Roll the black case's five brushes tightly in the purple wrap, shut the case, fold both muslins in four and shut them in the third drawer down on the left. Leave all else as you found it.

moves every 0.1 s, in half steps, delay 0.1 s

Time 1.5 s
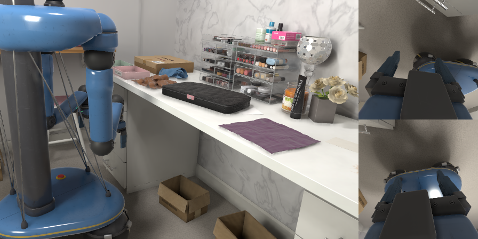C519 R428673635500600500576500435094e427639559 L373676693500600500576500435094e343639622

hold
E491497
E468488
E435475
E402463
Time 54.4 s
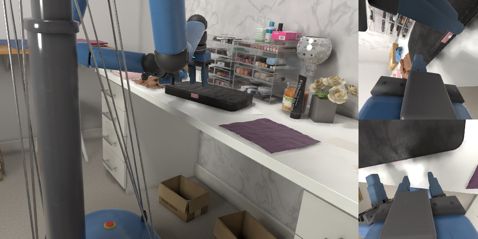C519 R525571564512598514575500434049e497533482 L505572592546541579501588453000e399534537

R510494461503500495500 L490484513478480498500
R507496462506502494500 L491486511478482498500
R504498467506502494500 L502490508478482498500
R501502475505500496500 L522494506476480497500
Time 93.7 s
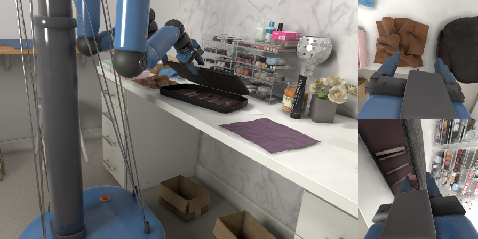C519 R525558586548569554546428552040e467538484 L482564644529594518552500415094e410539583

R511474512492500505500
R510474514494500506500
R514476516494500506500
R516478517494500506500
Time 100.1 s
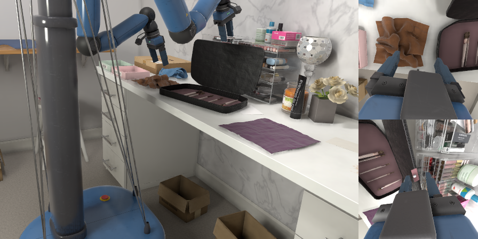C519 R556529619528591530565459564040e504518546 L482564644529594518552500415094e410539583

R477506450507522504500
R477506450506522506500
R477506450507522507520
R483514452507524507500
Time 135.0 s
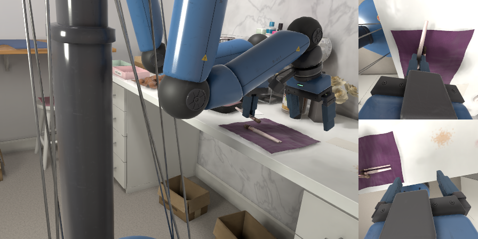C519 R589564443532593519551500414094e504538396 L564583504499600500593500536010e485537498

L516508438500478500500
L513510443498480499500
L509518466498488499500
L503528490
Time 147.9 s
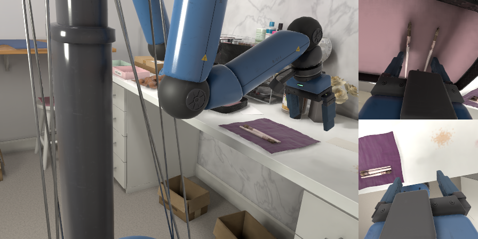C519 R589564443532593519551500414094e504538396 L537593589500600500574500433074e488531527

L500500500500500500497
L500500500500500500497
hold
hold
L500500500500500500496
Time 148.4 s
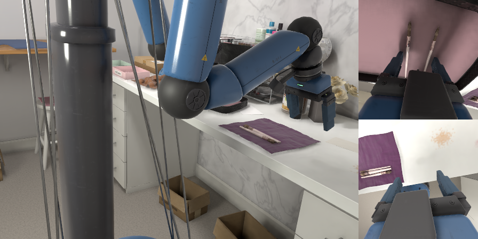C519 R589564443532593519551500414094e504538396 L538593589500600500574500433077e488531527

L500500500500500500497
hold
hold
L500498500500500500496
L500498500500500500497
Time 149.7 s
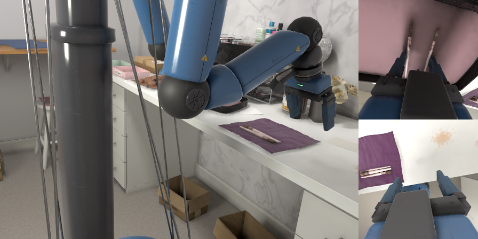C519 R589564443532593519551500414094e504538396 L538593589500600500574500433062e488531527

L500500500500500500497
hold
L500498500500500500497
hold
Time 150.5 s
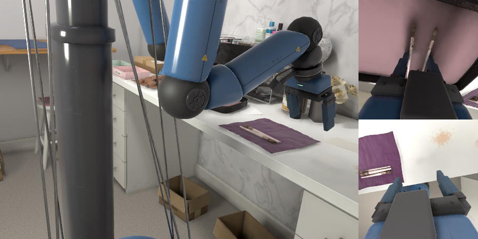C519 R589564443532593519551500414094e504538396 L537593589500600500574500433050e487531526

hold
L501498498500500500497
hold
L498500499500500500497
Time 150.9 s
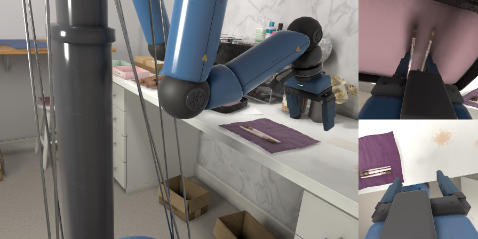C519 R589564443532593519551500414094e504538396 L538593589500600500574500433044e488531527

hold
L500500500500500500497
hold
L500500500500500500497
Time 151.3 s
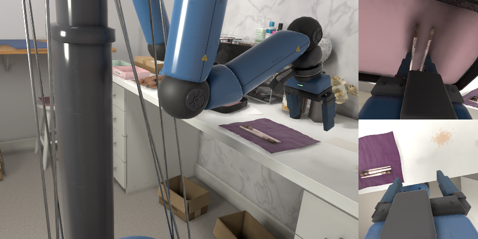C519 R589564443532593519551500414094e504538396 L538593589500600500574500433039e488531526

hold
L500498500500500500497
hold
L500500500500500500497
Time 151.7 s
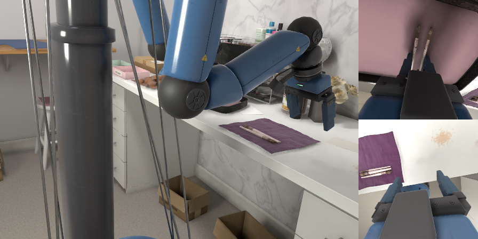C519 R589564443532593519551500414094e504538396 L538593589500600500574500433033e488531526

L500500500
hold
L500498500500500500497
hold
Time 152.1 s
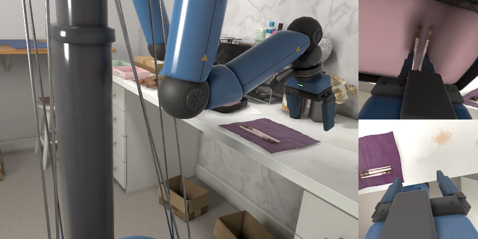C519 R589564443532593519551500414094e504538396 L538593589500600500574500433030e488531527

L500500500500500500497
hold
hold
L500500500500500500497
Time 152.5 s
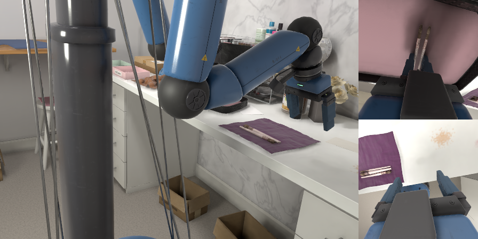C519 R589564443532593519551500414094e504538396 L538593589500600500574500433024e488531527

hold
L500498500500500500497
hold
L500500500500500500497
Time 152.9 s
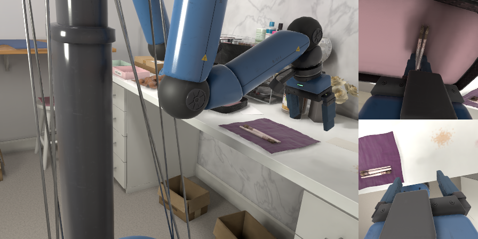C519 R589564443532593519551500414094e504538396 L538593589500600500574500433018e488531527

hold
L498500499500500500497
hold
hold
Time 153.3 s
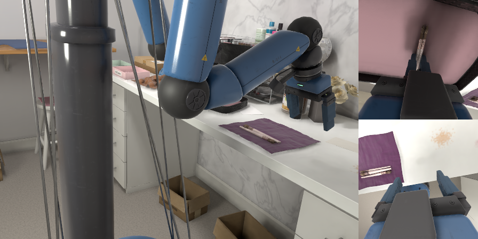C519 R589564443532593519551500414094e504538396 L538593589500600500574500433014e488531527

hold
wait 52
L500488500
L500476500
L500472500
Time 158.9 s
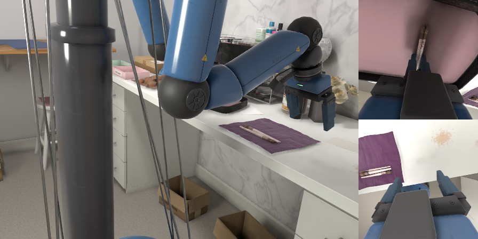C519 R589564443532593519551500414094e504538396 L538591589500600500574500433014e488531526

L500472500
L502472501
L500472500
L500472500
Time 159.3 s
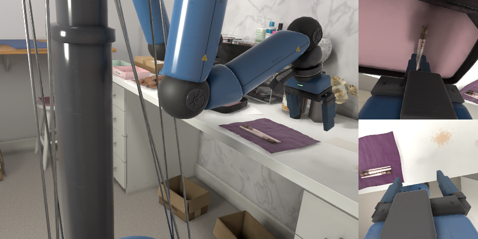C519 R589564443532593519551500414094e504538396 L538585589500600500574500433014e488531527

L500474500500498500500
L499484502
hold
L500500500
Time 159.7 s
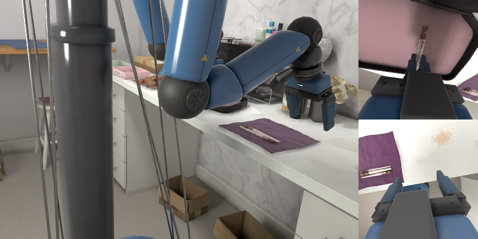C519 R589564443532593519551500414094e504538396 L537581589500600500575500433014e488531527

hold
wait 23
L507496476500490500500
L514494453500480500500
L518494443500476500500
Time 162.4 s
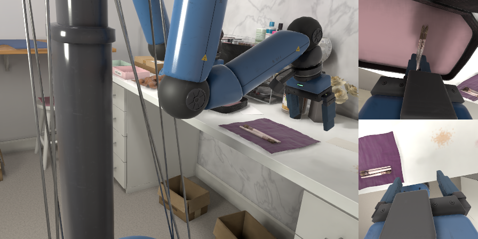C519 R589564443532593519551500414094e504538396 L538581587500600500577500436014e488531526

L516496442500474500500
L516496442500476500500
L518496443499476502500
L517496445499476502500
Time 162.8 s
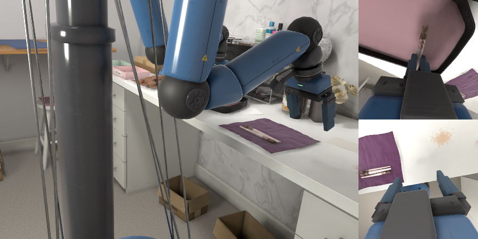C519 R589564443532593519551500414094e504538396 L542580574500600501587500451014e486534519

L517494445500476500500
L515494444500476500500
L517494445498476499500
L517496445498476499500
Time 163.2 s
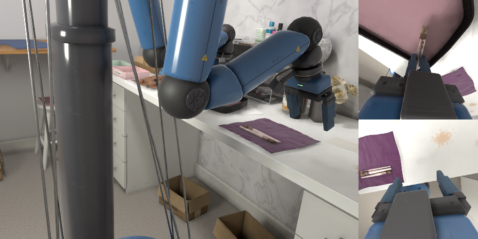C519 R589564443532593519551500414094e504538396 L546579562499600501595501469014e485536513

L517496445500474500500
L517494445500474500500
L517494445500476500500
L519500441500478500500
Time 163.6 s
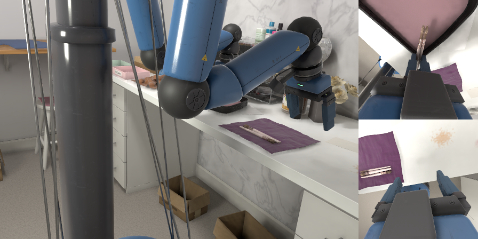C519 R589564443532593519551500414094e504538396 L550577550500600501599500488014e483537509

L523504442498480499500
L523506442498480499500
L520508442500482500500
L520508442500482500500
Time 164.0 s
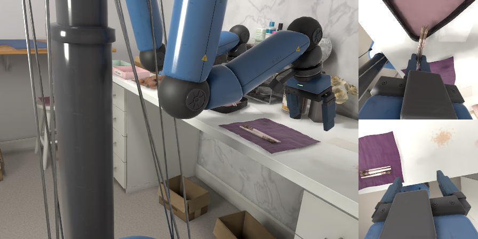C519 R589564443532593519551500414094e504538396 L554578537500600500600500504014e483537505

L521506441498480499500
L523506442498480499500
L523506442500480500500
L523506442500480500500
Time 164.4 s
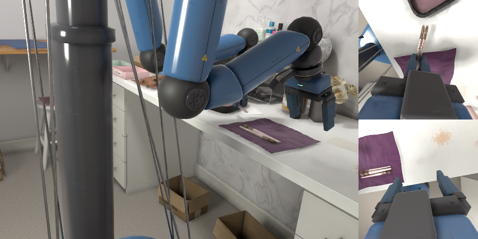C519 R589564443532593519551500414094e504538396 L559580524500600500598500519014e484537502

L523506442498482499500
L521506441498482499500
L521506441500480500500
L522506443500480500500
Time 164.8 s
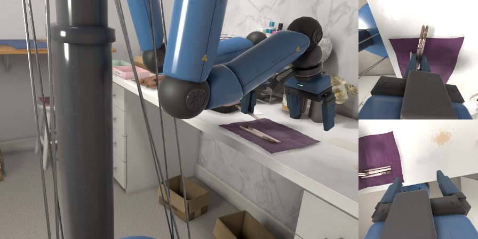C519 R589564443532593519551500414094e504538396 L564582510500600500594500533014e486537500

L522506443498480499500
L523504442498480499500
L521506445500482500500
L511514467500490500500
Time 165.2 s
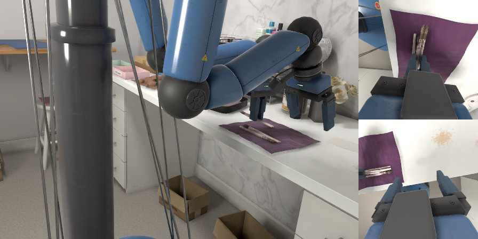C519 R589564443532593519551500414094e504538396 L569583497500600500588500548014e490535497

L503522490
L500526500
L500524500
L500514500
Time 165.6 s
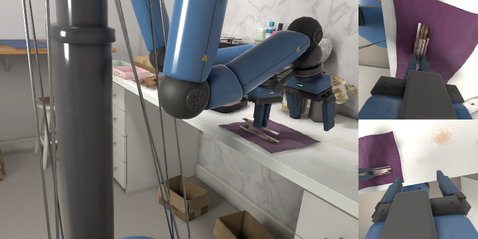C519 R589564443532593519551500414094e504538396 L571587493500600500586500552014e491535496

L500506500
L500504500
hold
L499502502
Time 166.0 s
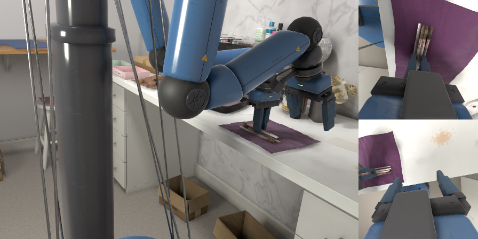C519 R589564443532593519551500414094e504538396 L571590493500600500586500552014e491535496

L500504500
hold
L500500500
hold
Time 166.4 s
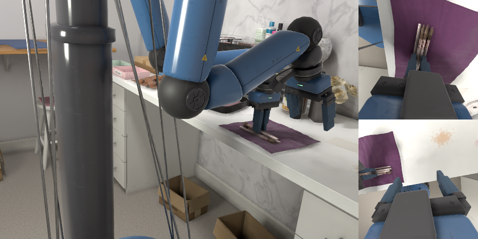C519 R589564443532593519551500414094e504538396 L571591493500600500586500552014e491535496

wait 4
L500500500500500500505
hold
hold
hold
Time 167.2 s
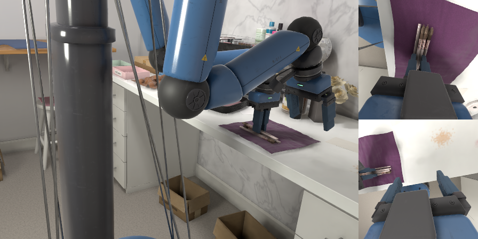C519 R589564443532593519551500414094e504538396 L571591493500600500586500552017e491535496

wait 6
L500498500500500500504
hold
hold
hold
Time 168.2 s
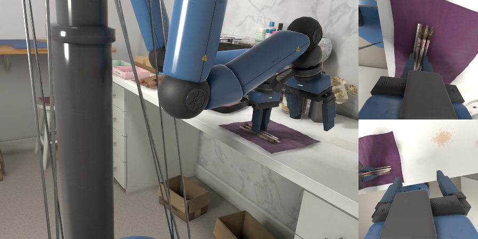C519 R589564443532593519551500414094e504538396 L571591493500600500586500552023e491535496

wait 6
R500500500500500500460 L498482499
R500500500500500500460 L498464499
R500498500500500500460 L498456499
L499460502500502500503
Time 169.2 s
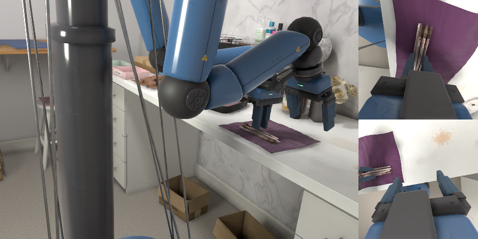C519 R589564443532593519551500414094e504538396 L571587493500600500586500552023e491535496

R496504502497494501460 L494474506500516500500
R493508508495486501460 L489490507500530500500
R492508509495484501468 L486498508499536502500
R493508508495484501500 L488498509499536502500
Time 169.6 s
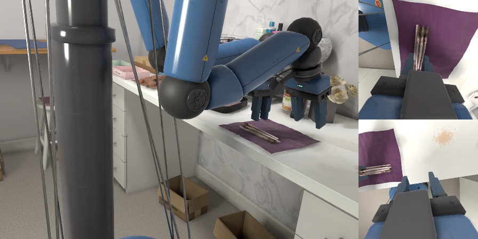C519 R588565444531593519555499417054e505538396 L570581494500600500591500541026e491535496

R491508507493484503500 L487498511500536500500
R491508507492484502500 L487498511500536500500
R493508508493484500500 L488498509500536500500
R493506508495484501500 L488498509500536500500
